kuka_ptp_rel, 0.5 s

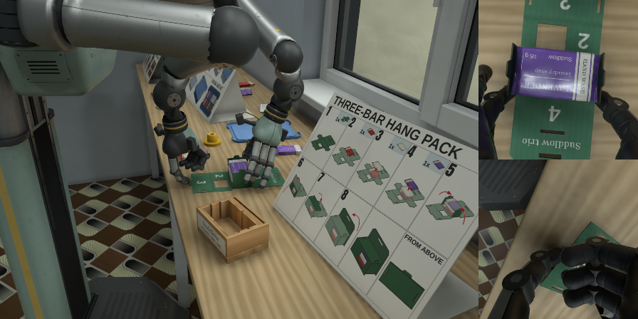R joints 85 9 -114 128 -69 -27 157, 299 -3 19, 10 11 -99, 65 74 15, 0, tips 0 -2 146, 23 11 108, 0 11 108, -23 11 108. L joints 91 6 -118 74 -68 33 78, 464 22 36, -42 -8 -90, -17 98 0, 87, tips 0 50 145, 23 -77 145, 0 -55 148, -23 -77 145. Torso joints 700. Base. Camera 428 -944 515, 1 90 -43, 100 -1 0

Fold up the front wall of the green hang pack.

R: PTP_REL {A1 0.25, A2 0.01, A3 0.27, A4 0.26, A5 -0.25, A6 0.27, A7 0.30}
R: SET_thumb({thumb_x 0.0, thumb_y 2.1, thumb_z -1.2})
L: PTP_REL {A1 -0.01, A2 0.03, A3 0.02, A4 0.06, A5 0.01, A6 -0.05, A7 0.04}
L: GRIP(72.4)
